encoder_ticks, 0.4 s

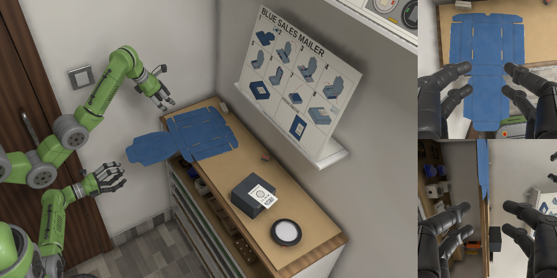R joints -72 -25 81 31 67 83 -112, 456 181 886, 100 2 -4, 4 0 100, 42, tips 18 -29 147, 18 29 146, -18 29 146, -18 -29 146. L joints 7 44 66 25 58 -134 129, 705 244 1106, 50 -7 -87, -14 -99 0, 42, tips 18 29 147, 18 -29 147, -18 -29 147, -18 29 147. Torso joints 577. Base. Camera 292 -789 2050, 35 59 -73, 86 -51 0
1232,1765,2970,2400,2810,2997,777,42,18,-29,147,18,29,146,-18,29,146,-18,-29,146,2129,2547,2803,2335,2704,519,3515,42,18,29,147,18,-29,147,-18,-29,147,-18,29,147,577,0,0,2048

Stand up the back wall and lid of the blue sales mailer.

1231,1763,2974,2410,2814,2998,765,42,18,-29,147,18,29,146,-18,29,146,-18,-29,146,2129,2558,2794,2340,2715,505,3526,42,18,29,147,18,-29,147,-18,-29,147,-18,29,147,561,0,0,2048
